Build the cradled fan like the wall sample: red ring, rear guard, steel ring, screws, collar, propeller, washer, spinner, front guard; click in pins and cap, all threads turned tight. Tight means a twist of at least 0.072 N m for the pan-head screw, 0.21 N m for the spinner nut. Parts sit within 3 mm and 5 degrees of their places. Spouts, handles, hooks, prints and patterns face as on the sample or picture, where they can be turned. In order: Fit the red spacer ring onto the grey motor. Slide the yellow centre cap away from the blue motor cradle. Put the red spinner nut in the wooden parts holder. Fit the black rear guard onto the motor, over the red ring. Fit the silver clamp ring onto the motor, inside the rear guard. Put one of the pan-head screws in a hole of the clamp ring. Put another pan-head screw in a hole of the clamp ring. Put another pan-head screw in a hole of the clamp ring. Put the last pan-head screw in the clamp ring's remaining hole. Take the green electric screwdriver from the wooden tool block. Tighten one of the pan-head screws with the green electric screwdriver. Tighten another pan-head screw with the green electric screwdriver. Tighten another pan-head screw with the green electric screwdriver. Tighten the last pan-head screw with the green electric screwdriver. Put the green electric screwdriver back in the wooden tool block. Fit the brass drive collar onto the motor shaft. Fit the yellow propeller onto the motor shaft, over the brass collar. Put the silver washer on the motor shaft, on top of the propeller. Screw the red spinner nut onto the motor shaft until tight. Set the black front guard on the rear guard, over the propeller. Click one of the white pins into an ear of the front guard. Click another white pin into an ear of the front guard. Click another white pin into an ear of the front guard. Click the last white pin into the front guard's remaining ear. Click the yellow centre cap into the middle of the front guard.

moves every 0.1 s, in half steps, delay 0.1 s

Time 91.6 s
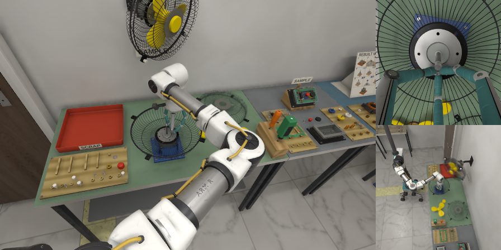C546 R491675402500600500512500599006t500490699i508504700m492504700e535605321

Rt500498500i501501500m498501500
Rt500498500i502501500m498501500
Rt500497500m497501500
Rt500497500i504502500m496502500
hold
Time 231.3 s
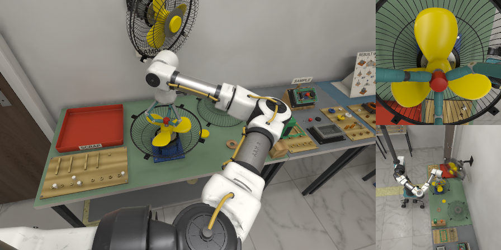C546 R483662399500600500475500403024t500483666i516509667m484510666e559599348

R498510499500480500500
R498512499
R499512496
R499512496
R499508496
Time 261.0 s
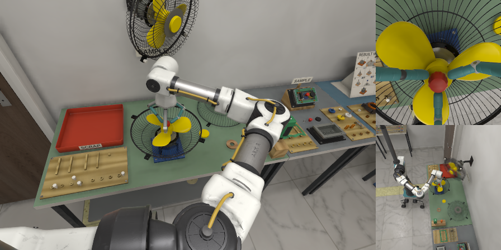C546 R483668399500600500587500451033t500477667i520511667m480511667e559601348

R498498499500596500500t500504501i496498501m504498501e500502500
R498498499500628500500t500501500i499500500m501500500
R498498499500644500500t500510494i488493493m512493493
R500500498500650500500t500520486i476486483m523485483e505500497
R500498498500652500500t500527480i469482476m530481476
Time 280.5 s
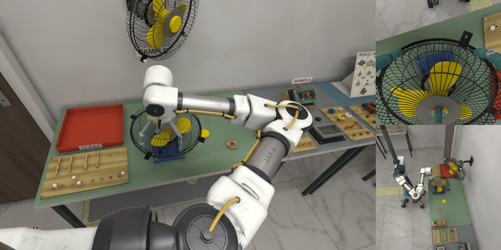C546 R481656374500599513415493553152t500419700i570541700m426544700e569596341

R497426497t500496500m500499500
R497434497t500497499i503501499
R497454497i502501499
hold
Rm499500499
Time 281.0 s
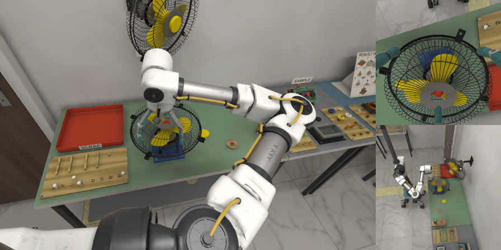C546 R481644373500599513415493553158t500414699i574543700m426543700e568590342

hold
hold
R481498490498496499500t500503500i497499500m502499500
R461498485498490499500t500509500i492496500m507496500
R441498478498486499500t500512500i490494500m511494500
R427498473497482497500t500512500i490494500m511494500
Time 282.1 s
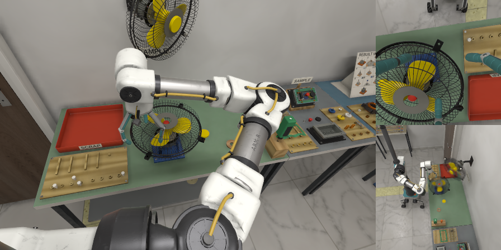C546 R464644367501600510408497539108t500440699i553531699m447531699e553589352

R427554471494472500500t500512500i490494500m511494500
R438570476494472500500t500512500i490494500m510494500
R448582480496472499500t500512500i490494500m510494500
R457586484496474499500t500512500i490494500m510494500
R461592485496474499500t500512500i490494500m510494500
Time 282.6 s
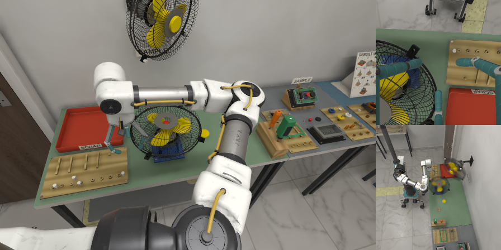C546 R451653363500600506403499523072t500459699i538522699m463522699e540594358

R464594487496474499500t500512500i490494500m510494500
R466594486496474499500t500512500i490494500m510494500
R468588488496476501500t500505500i490494500m510494500
R470580487496478501500t500504500i496497500m504497500
R474572488496482501500t500501500i499500500m500499500
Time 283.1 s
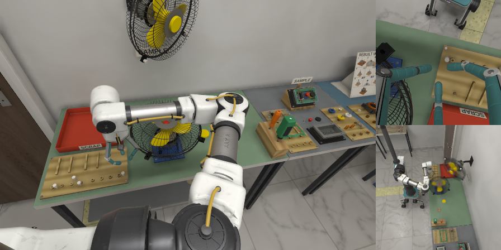C546 R443673360500600502400500504031t500480699i520511699m481511699e534605359

R477564489498484500500t500506498i495497498m505497498
R479554491498486500500t500501500i498499500m502499500
R483544492498488500500t500503499i495497499m505498499
R488528495t500509497i489493496m511494496
Rt500498501i501501501m499501501
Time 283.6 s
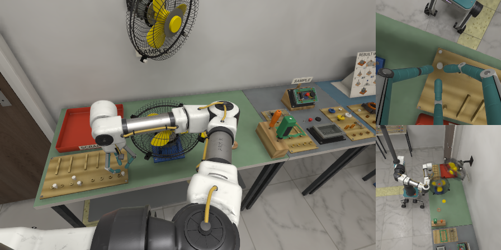C546 R439685358500600500400500493022t500483699i515509699m485509699e530613359

Ri505503502
hold
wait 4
R500500500
hold
hold
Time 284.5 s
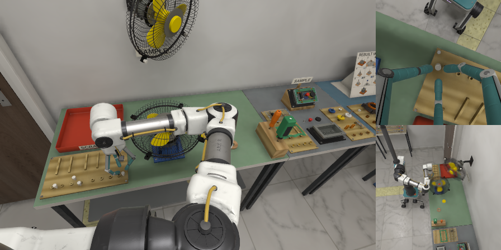C546 R438688358500600500400500491023t500482700i515509699m485509700e530614359

hold
hold
R498520499e502506500
R498540499
R497552497
R500548498
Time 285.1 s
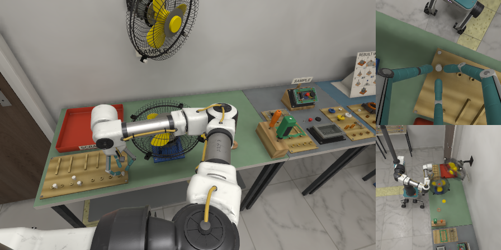C546 R438690358500600500400500491023t500482700i515509699m485509700e530615359

R500532498
hold
hold
hold
hold
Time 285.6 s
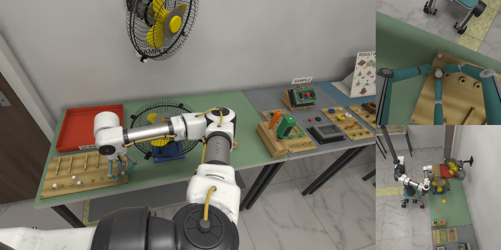C546 R438697358500600499400500491023t500482700i515509699m485509700e530619358

Rt500503500i498499500m502498500
Rt500505500i496498500m504497500
Rt500505500m505497500
Rt500505500i496498500m505498500
Rt500505500i496498500m505498500
Rt500506500i501500500m501500500
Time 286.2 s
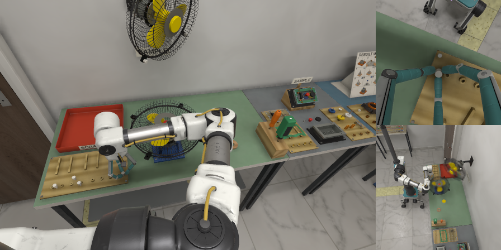C546 R438698358500600500400500491013t500487700i512507699m489506700e530619358

Rt500506497i493496497m507495496
Rt500510495i484491493m515490493
R498496499t500515493i477487490m521486490
R500484498i479488491
R500466498m520488491
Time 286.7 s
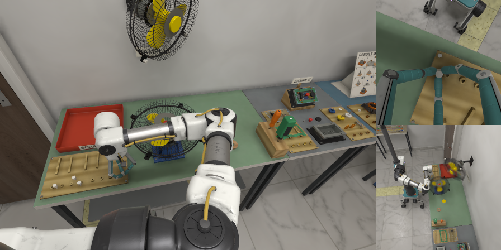C546 R438698358500600499400500491008t500491699i510506699m491505699e530619358

R506444499502498500500
R514424498t500514495
R526404497
R536390497502496500500
R543378497
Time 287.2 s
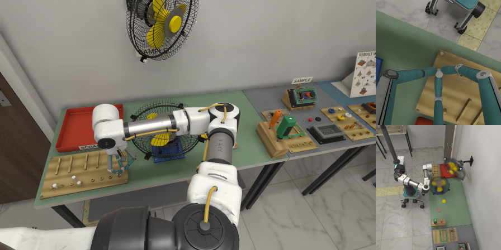C546 R440687358500600500400500490008t500491699i510506699m491505699e532613359

R547374498501496498500e544420493
R549370498501496498500
R551372499501496498500
R561384497501496498500
R572404498501496498500i479489491m521489491
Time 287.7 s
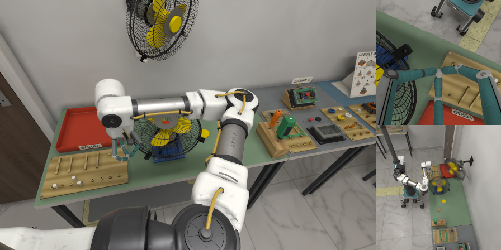C546 R449663358500600502401500488008t500491699i510506699m491505699e541598357

R581442500501496498500
R579480503
R559516504
R534534506
R511532503
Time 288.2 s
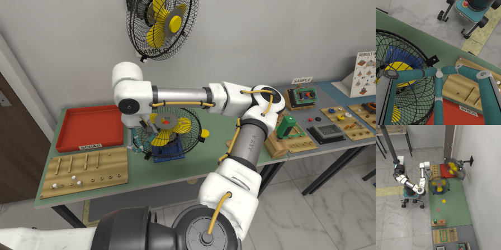C546 R463652359500600503401501485008t500491698i510506699m491506699e554593351

hold
R498506499
hold
hold
hold
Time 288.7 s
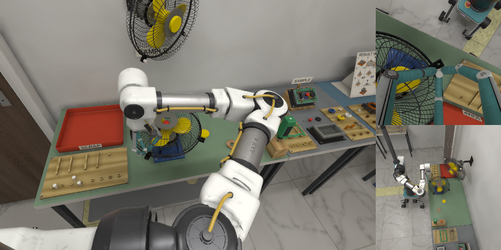C546 R466656360501600503401501485008t500491698i510506699m491506699e556595351

R502504493
R506510490
R506516490
R503516495
R500514498
R500510498t500513495i478490490
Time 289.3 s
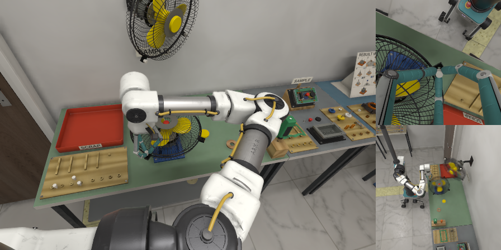C546 R467659359501600503401501485008t500491698i510506699m491506699e557597350

R499508496
R499508496
R497508497
R497510497
R495512495
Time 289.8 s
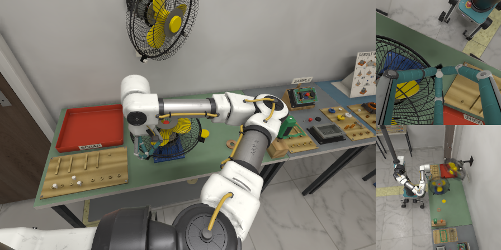C546 R467661359501600503401501485008t500491698i510507699m491506699e557598350

R494516493
R494520493
R496522491
R496524491
R496524493i479489491m522490490
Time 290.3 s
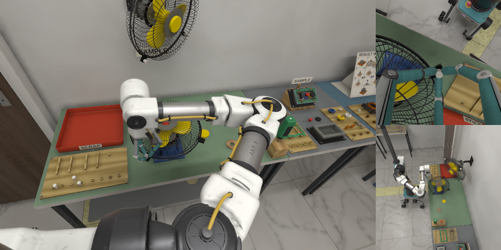C546 R467664358501600503401501485008t500491698i509507698m491505699e557600350

R497520495
hold
hold
hold
R500512498
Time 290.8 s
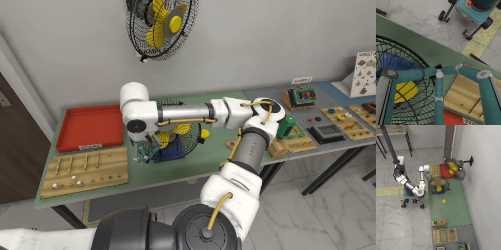C546 R466665357501600503401501485008t500491698i510506698m492506699e556601350

R501514498
R501518498
R501520498
Rt500512496i478490491m520488491
hold
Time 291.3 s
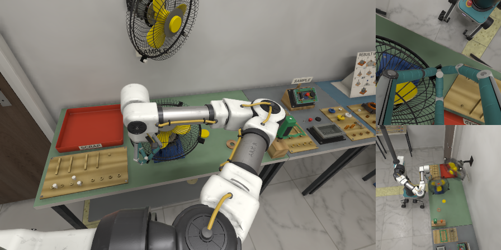C546 R466667357501600504401501485008t500491698i511506698m493507698e557602350

Rt500514495i480489492m518487492
hold
hold
R500506498
R500498498
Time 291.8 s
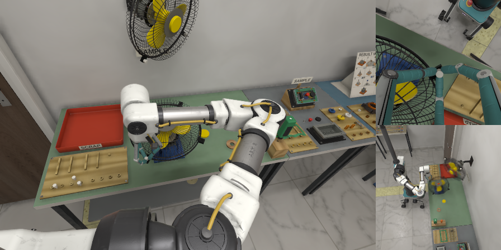C546 R466667357501600504401501485008t500491698i511505699m493507698e557602350

R500492502e506488499
R501484506
R502480508
R502478508
R499484504
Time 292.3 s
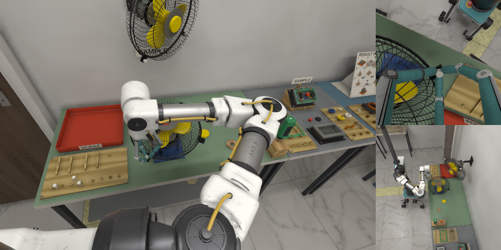C546 R467665358501600503401501485008t500491698i511505699m492506699e557600350

hold
R498496499
hold
Rm520488491
hold
Rt500511496i485492494m515491494
R497498497t500504499i495497498m505497498
R497494497t500499500i501500500m499500500
R497486497t500499500i501501500m499501500
R497474497t500499500i501501500m499501500
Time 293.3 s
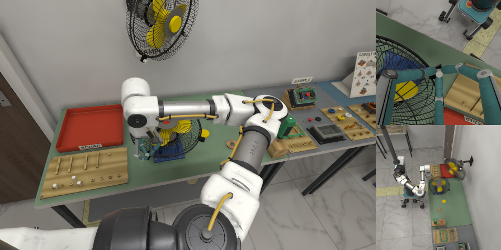C546 R467663359501600503401501485010t500489699i512506699m491507699e557599350

R497460497t500498500i502501500m499501500
R497450497t500498499i502501500m498501499
R499458496t500497500m497501500
Rt500497500i501501500m497501500
Rt500497501m497500501
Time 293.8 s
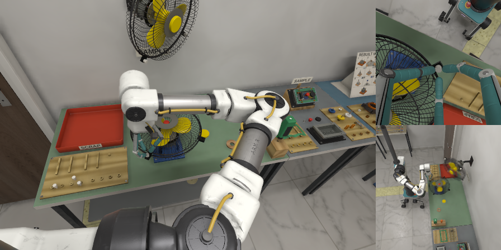C546 R467657359501600503401501485017t500486698i514507699m488508699e557595350

R498494499
hold
Ri500501500
R493500498t500499500i501501500m499501500
R473510492
R446524489500502500500
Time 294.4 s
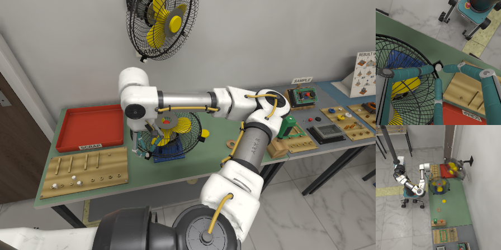C546 R467655359501600503401501485022t500483699i515508699m485508700e556594350

R415538482500504500500
R391548478500506500500
R376556474498508500500
R369558473499508502500
R367560472499508502500
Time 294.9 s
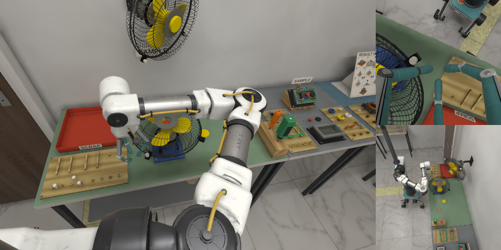C546 R451663356501600502401502488023t500482699i516509699m484509700e541598357

R367560472500508502500e378534525
R367560472500508502500
R365560472500508502500
R365560472
R367560472499506502500
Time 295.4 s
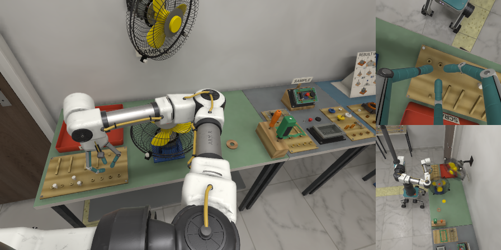C546 R425675351501600501400501494023t500482699i516509699m484509700e515605363

R376556474499506502500
R389550477500506502500
R408540480500506502500
R428532483
R454520489
